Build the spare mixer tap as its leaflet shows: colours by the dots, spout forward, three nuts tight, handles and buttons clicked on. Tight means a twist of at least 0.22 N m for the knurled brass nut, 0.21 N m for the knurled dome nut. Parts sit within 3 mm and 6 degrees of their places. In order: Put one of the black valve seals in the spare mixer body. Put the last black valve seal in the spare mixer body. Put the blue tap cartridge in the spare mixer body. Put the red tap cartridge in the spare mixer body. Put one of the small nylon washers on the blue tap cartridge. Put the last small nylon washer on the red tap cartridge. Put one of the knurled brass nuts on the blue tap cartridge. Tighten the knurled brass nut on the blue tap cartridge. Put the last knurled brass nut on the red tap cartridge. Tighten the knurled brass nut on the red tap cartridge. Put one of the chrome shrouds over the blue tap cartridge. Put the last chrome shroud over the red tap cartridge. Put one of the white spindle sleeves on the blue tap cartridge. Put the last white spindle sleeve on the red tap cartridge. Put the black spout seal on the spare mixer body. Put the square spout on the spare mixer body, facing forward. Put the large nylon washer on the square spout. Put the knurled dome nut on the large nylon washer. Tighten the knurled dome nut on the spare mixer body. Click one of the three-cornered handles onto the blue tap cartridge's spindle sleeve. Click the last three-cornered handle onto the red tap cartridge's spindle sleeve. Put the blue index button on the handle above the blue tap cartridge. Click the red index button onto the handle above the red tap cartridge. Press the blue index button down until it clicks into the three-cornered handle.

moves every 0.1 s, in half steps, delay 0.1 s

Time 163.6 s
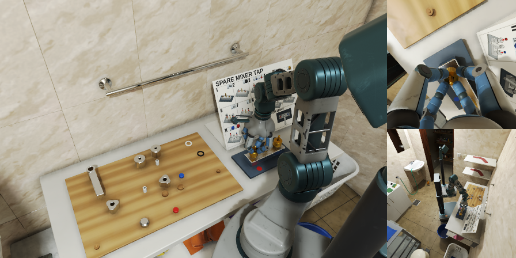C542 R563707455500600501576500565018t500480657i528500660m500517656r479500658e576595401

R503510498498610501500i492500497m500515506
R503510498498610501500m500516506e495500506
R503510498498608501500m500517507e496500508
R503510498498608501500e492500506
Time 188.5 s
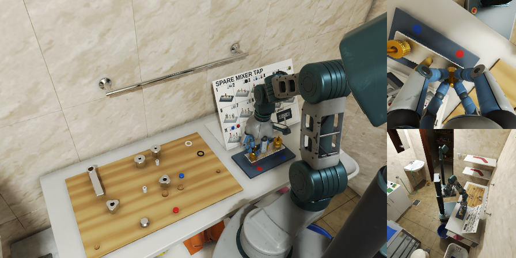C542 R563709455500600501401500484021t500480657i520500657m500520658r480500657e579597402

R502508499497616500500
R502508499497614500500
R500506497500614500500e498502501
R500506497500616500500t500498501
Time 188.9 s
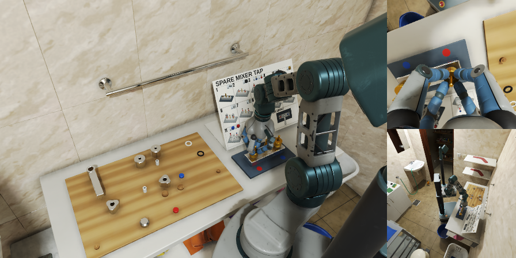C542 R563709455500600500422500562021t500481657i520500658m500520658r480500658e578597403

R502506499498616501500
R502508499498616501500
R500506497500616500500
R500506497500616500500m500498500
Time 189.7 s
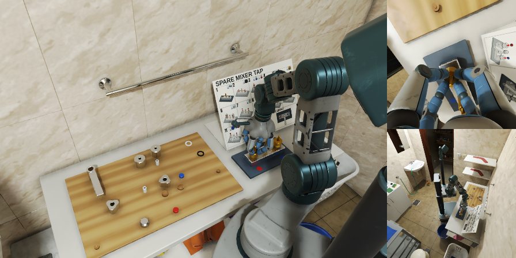C542 R563709455500600501569500572021t500480658i520500658m500520658r480500658e577596403

R500506497500616500500
R500506497500616500500
R500506497500616500500e494500502
R502506499497616500500t500501500r500500501
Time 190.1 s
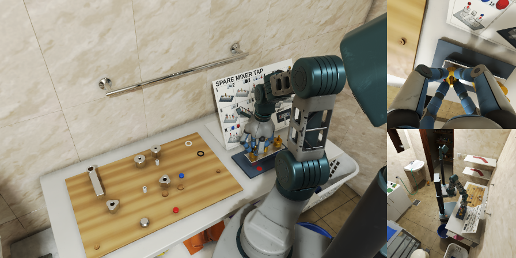C542 R563709455500600501600500497022t500479658i520500658m500520657r480500657e574595403

R502506499498614501500
R499506498500614500500
R499506498499608498500t500502499
R500506497499570498500e495502504
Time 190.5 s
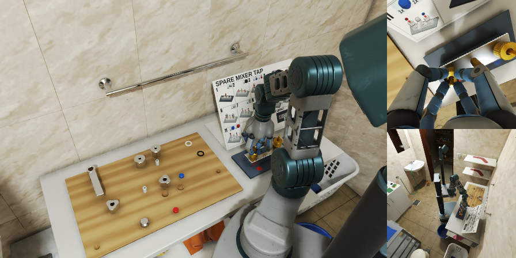C542 R563709455500600501566501425021t500479658i520500658m500519657r480500658e572595403

R500506497499528498500
Rm500500501
hold
R500504497t500495499i506500500m500507501r495500499
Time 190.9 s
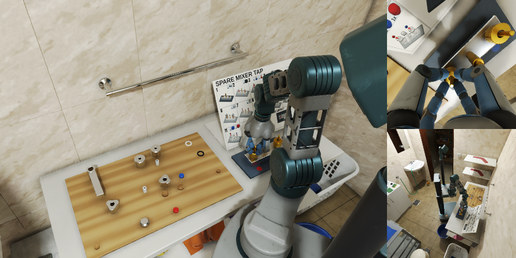C542 R563709455500600500549500413021t500479658i520500658m500519657r479500658e572595403

R502494499t500489499i512500500m500514501r488500499
R500484500500494500500t500488499i513500499m500515500r487500499
R501486502501458502500t500493500i513500500m500507500r493500500
R500494500498418501500t500499501m500501500r499500501
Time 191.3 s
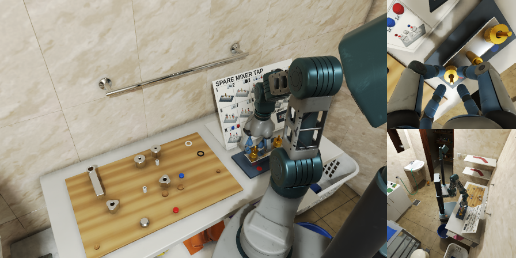C542 R563707455500600500553500415044t500469657i529500657m500532658r469500657e572595402

R500500500498398501500i506500501
R500500500500394500500i499500501
R500500500500394500500t500501500i496500501r501500500
R500500500500394500500i495500500
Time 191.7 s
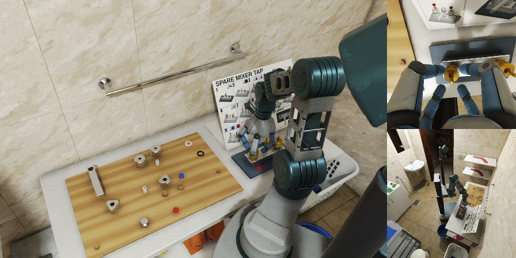C542 R563707455500600500596500473043t500469658i535500658m500531658r469500658e574595401

R500500500500394500500e514504499
R500500500500392500500
R502500499500392500500
R500500500500394500500
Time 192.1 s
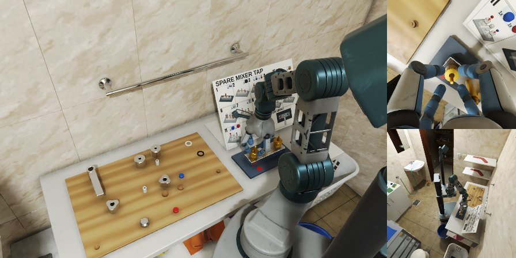C542 R563707455500600500587500550042t500469657i531500657m500530658r469500658e576595401

R498500501498394501500
R500500500498394501500
R500500500500394500500
R500500500500394500500
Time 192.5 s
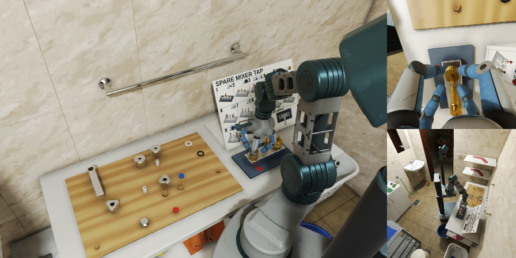C542 R563707455500600500526500596042t500469657i531500657m500531658r469500658e577596401

R500500500500394500500
R500500500500394500500
R500500500500392500500e509506499
R500500500500392500500
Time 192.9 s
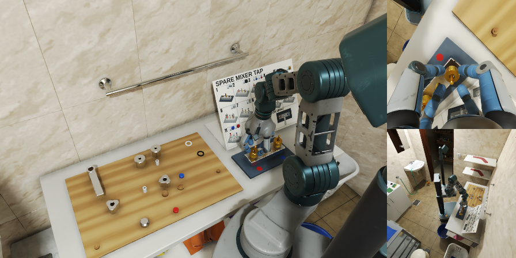C542 R563707455500600500450500587042t500469657i531500657m500531658r470500658e578596401

R500500500500394500500
R500500500500394500500
R500500500500394500500
R500502500500402500500
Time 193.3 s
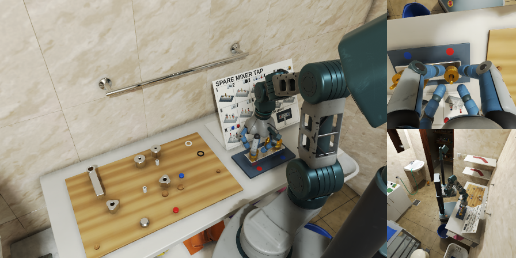C542 R563707455500600500403500526042t500469657i531500657m500531658r470500658e579597401

R499510498500438500500
R499520498500476500500
R500524500
R500524500
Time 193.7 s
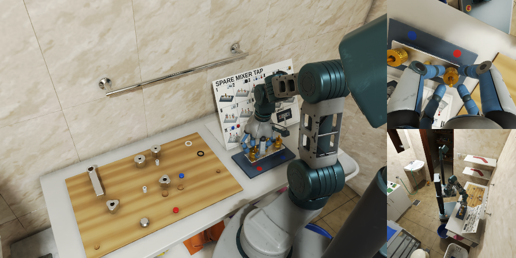C542 R563709455500600500401500488042t500469657i531500657m500531658r470500658e579597402

R500514500
hold
R500500500
hold
Rt500505500i495500500m500494500r505500500
hold
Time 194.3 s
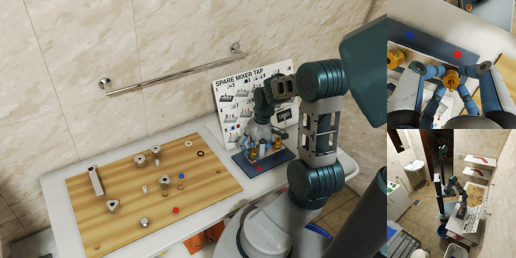C542 R563712455500600500401500488042t500469657i531500657m500531658r470500658e578598404

Rt500505500i495500500m500494500r506500500
Rt500505500i495500500m500494500r501500500
Rt500505500i495500500m500499499
Rt500500499i495500500
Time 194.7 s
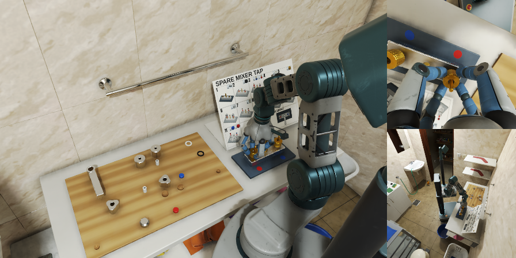C542 R563712455500600500401500488031t500475658i525500657m500525658r474500658e578598404

Rt500505498i495500498m500491497r508500497
Rt500512494i484500492m500479491r520500491
Rt500516493i479500489m500475489r524500489
Rm500476488r523500489
Rt500517492i477500487m500474486r525500487
Rt500518491i474500485m500471484r528500485
R500500500500506500500t500520490i472500483m500469482r530500483
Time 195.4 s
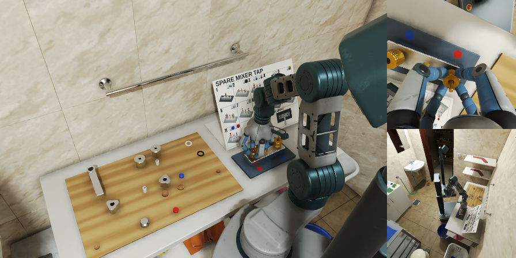C542 R563712455500600500401500488028t500477657i522500657m500523658r475500658e578598404

R500500500500532500500
R500500500500560500500
R500500500500576500500e502500499
R500500500500576500500
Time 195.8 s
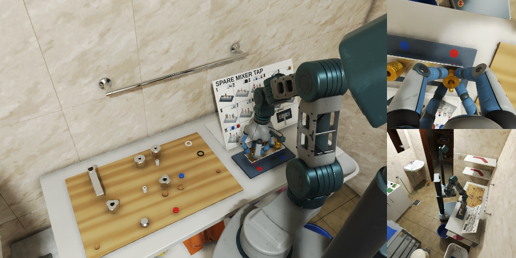C542 R563712455500600500401500517028t500477657i522500657m500523658r475500657e578598404

R500500500500564500500
R500500500499548498500
R500498500499532498500
R502498499500520500500
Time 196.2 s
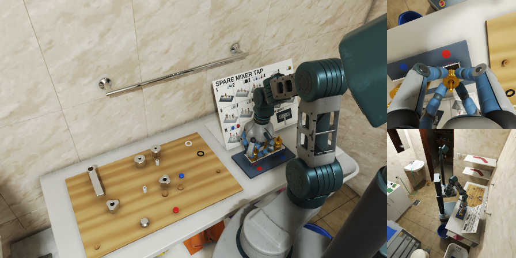C542 R563712455500600500416500555028t500477657i522500657m500523658r475500657e578598404

R502500499500512500500
hold
hold
Rt500515493i479500488m499476488r523500488
Rt500505498i492500497m500492497r508500497
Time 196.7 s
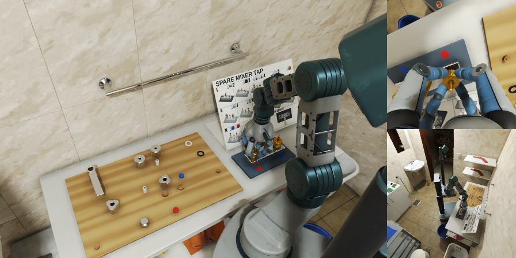C542 R563712455500600500419500559028t500477657i522500657m500524658r475500657e578598404

Rt500499500i501500500m500501500r499500500
Rt500497500i503500500m500503500r497500500
Rt500495500i505500500m500504500r495500500
Rt500488500i513500500m500511499r489500499
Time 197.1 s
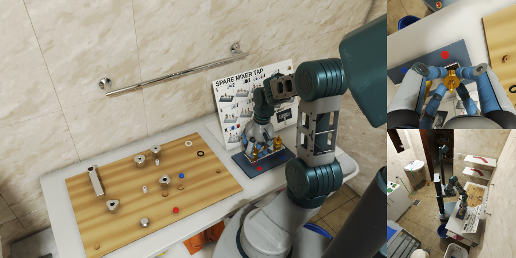C542 R563712455500600500420500560034t500474657i525500657m500527658r472500658e578598404

Rt500491500i511500500m500512498r492500499
Ri507500500m500507499r495500500
Rm500501500
hold
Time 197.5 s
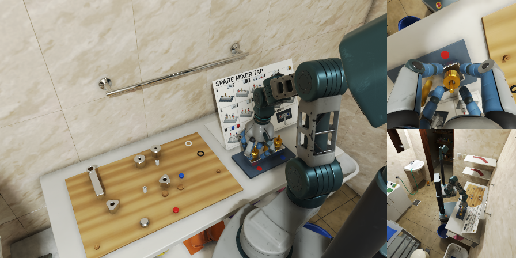C542 R563712455500600500420500561053t500465657i536500657m500537657r464500658e578598404

R498498501
R500492500
R500484500
R500474500
R497470500
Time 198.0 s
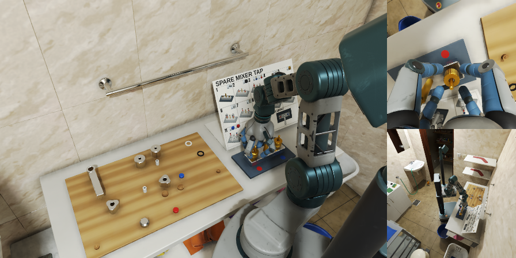C542 R563710455500600500420500561053t500464657i536500657m500536657r464500658e578597403

R487466499
R474466494500498500500
R445476488500494500500
R421488483500492500500
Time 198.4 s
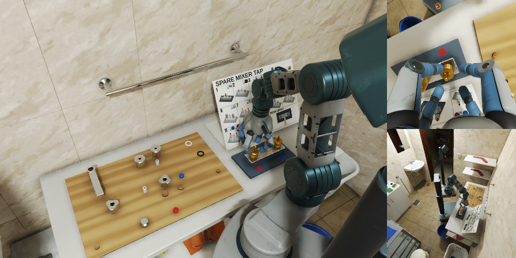C542 R559703454500600501420500560053t500464657i536500657m500536657r464500658e578596399

R403498482500490500500
R397502481498490501500
R394504483498488501500
R391502490500486500500
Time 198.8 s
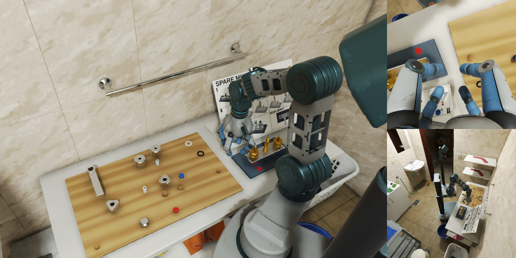C542 R539702450500600500416500554053t500464657i536500657m500536657r464500658e571595400

R390502498500486500500e445512533
R392504505500486500500
R394504511498486501500
R391502517500486503500
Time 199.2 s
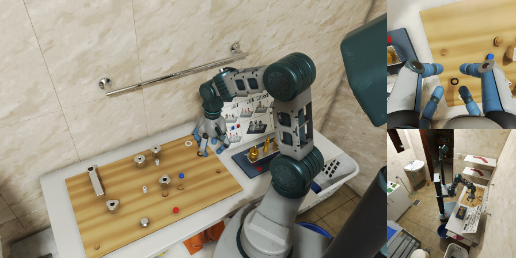C542 R516703450501600500411501545053t500464657i536500657m500536657r464500658e559597407

R393502523501486502500
R396502527501486502500
R396504531501488502500
R398504533501488502500
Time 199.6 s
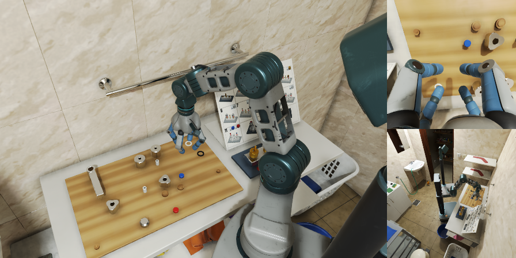C542 R493703456500600499407500536053t500464657i536500657m500536657r464500658e543602415

R401502530501488502500
R407504528501490502500
R420510526503492500500e438538523
R438516520
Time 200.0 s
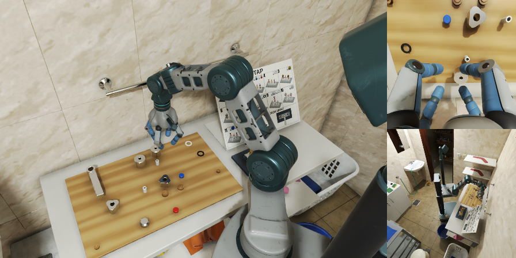C542 R472704462500600499404500528052t500464657i536500657m500536657r464500658e526608422

R461522511501498502500
R478524506501498502500
R492516503
hold
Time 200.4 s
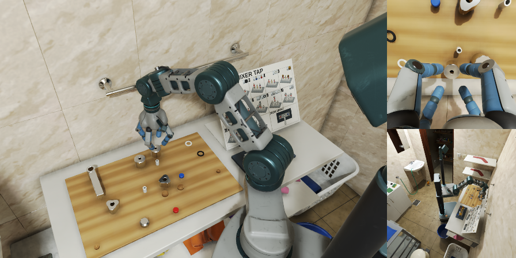C542 R465709465500600500403500526052t500464657i536500657m500536657r464500658e518614425

hold
hold
R498510501
R498518501
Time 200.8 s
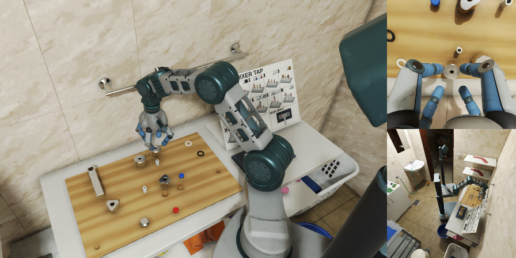C542 R465709465500600500404500526052t500464657i536500657m500536657r464500658e517614425

R498522501
R500522500
R500522500
R500524500
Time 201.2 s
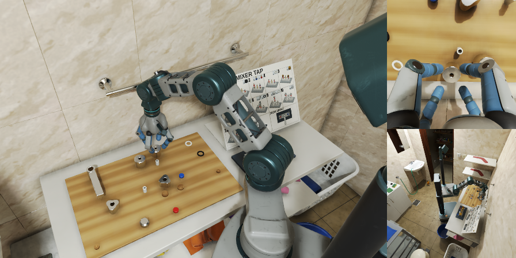C542 R465714465500600500404500526052t500464657i536500657m500536657r464500658e516616426

R500526500
R502526499
R500520500
R500514500
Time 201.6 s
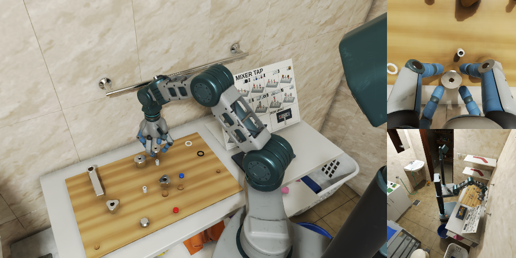C542 R465719465500600500403500526052t500464657i536500657m500536657r464500658e515618427

R500508500
hold
hold
hold
Rt500504500i495500500m500495500r506500500
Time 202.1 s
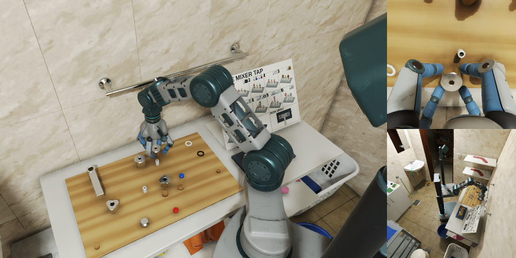C542 R465721465500600500404500526052t500464657i536500657m500536657r464500658e514619427

hold
Rt500504500i495500500m500495500r506500500
Rt500504500i495500500m500495500r506500500
Rt500504500i495500500m500495500r506500500
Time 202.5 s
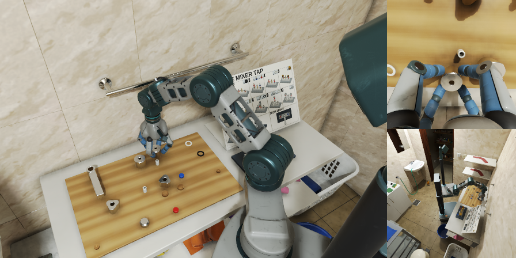C542 R465721465500600500404500526042t500469657i530500658m500530658r470500658e514619427

Rt500504500i499500500m500498500r501500500
Rt500503499i494500498m500494498r506500497
Rt500508496i485500493m500485493r515500493
Rt500513494i477500489m500477489r523500489
Rt500514494i477500489m500477489r524500489
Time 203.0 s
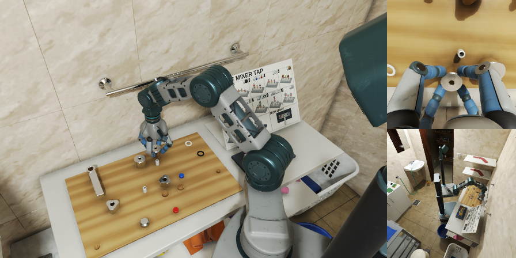C542 R465721465500600500404500526038t500472657i529500657m500528657r472500657e514619427

R500496500r523500489
R500490500
R500482500
R500476500
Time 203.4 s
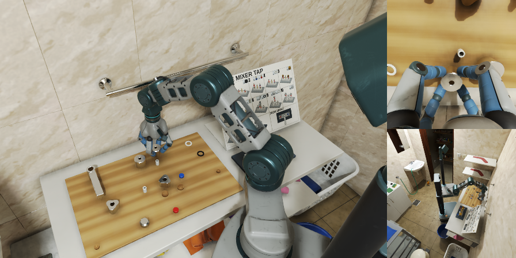C542 R465719465500600500404500526037t500472657i528500657m500528657r472500657e514618427

R500472500
R500470500
R500470500
R500470500
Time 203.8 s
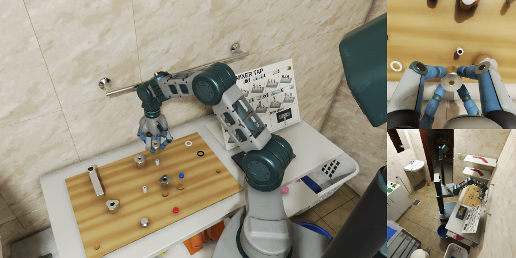C542 R465714465500600500404500526037t500472657i528500657m500528657r472500657e516616426

R500478500
hold
hold
hold
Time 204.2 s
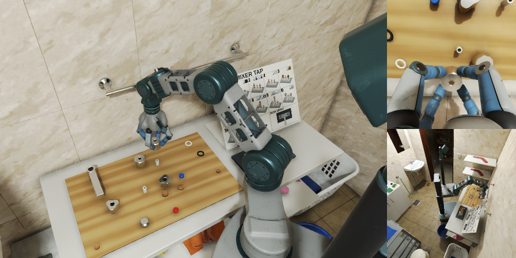C542 R465710465500600500404500526037t500472657i528500657m500528657r472500657e517614425

R520494500
R543490501
R568484505
R584482506e566478492
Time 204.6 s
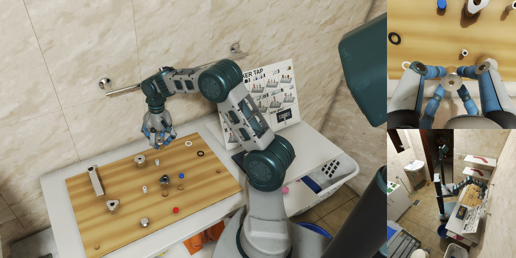C542 R471709465500600500404500526037t500472657i528500657m500528657r472500657e520613425

R598480505
R607478504
R610478504
R608478505
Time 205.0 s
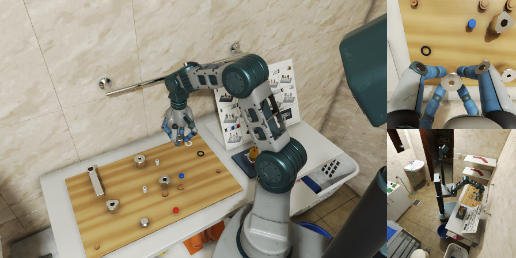C542 R492705466500600501404499526037t500472657i528500657m500528657r472500657e536607422

R608478505
R608476505
R608476505
R611478506
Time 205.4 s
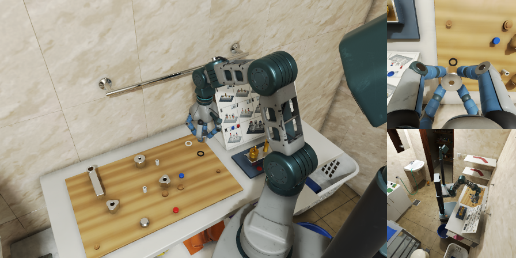C542 R515700467499600501403499526037t500472657i528500657m500528657r472500657e551601417

R611478506
R608478505
R608478505e560496476
R608478505
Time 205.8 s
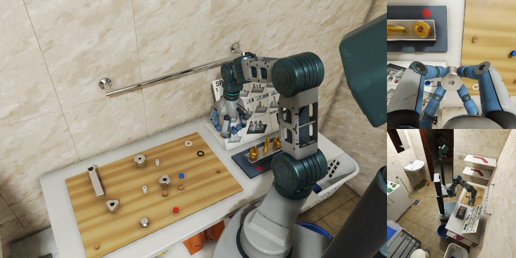C542 R538696468499600500403499526037t500472657i528500657m500528657r472500657e565598411

R610478504
R608478505
R608478505
R609478507
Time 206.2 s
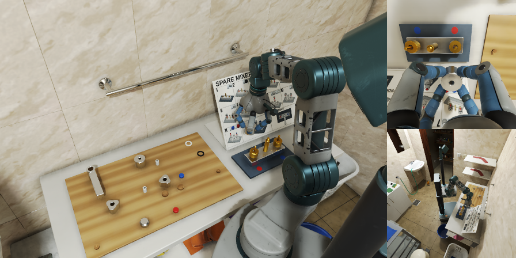C542 R561691470500600500403499526037t500472657i528500657m500528657r472500657e576597405

R605484505
R598492505
R582510504
R561526502
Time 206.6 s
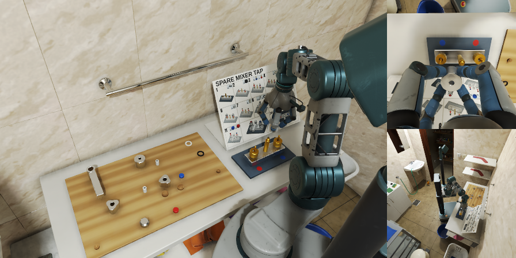C542 R583688471499600500403499526037t500472657i528500657m500528657r472500657e584597403

R534534502
R516530501
R503518500
R500506500
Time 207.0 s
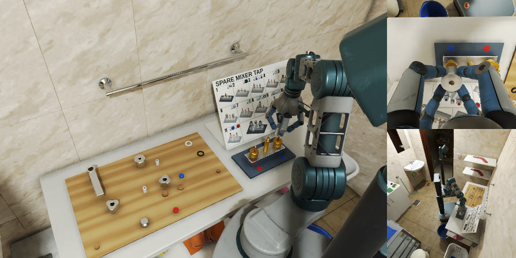C542 R590695471500600500403500526037t500472657i528500657m500528657r472500657e587599406

hold
hold
R500504500
R500510500
R498510501
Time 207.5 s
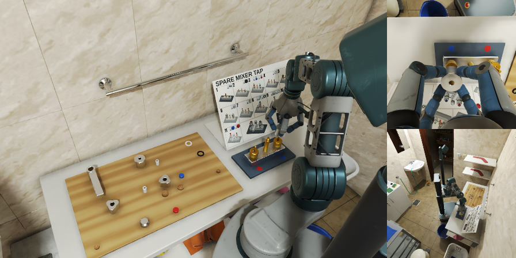C542 R590696471500600500403500526037t500472657i528500657m500528657r472500657e587599406

R498508501
R500508500
R502512499
R500522500
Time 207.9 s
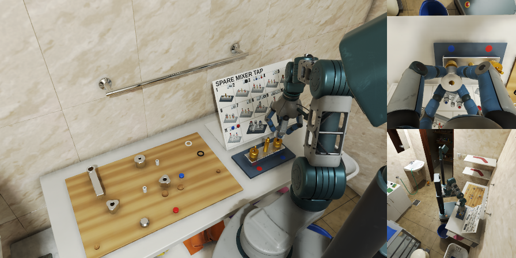C542 R590698471500600500403500526037t500472657i528500657m500528657r472500657e587599407

R499530498
R499534498
R500536500e505514514
R500536500e506514515
